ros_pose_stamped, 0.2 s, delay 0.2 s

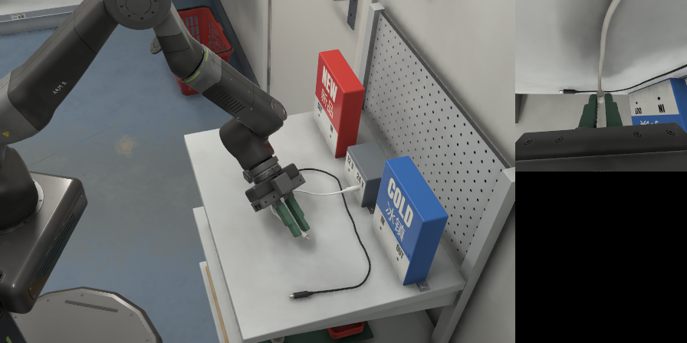R 137 -604 852, -50 -62 -60, 78 -62 0, 11. Base. Camera -617 -669 1790, 68 14 -72, 20 -98 0
pose: {position: {x: 0.1374, y: -0.6041, z: 0.8522}, orientation: {x: 0.806, y: 0.387, z: -0.403, w: 0.194}}
gripper: {position: 0.0114}
base: {forward: 0.0000, left: 0.0000, turn_left: 0.000}

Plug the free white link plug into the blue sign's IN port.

pose: {position: {x: 0.1403, y: -0.6381, z: 0.8576}, orientation: {x: 0.705, y: 0.552, z: -0.352, w: 0.274}}
gripper: {position: 0.0003}
base: {forward: 0.0001, left: -0.0002, turn_left: 0.000}
